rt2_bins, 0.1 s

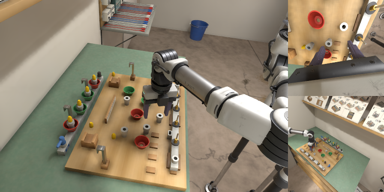R 625 74 115, 0 0 -100, -92 -38 0, 69. Base. Camera 638 628 652, 5 -77 -64, -99 -14 9

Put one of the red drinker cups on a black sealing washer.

0 135 144 122 128 128 128 94 128 128 128
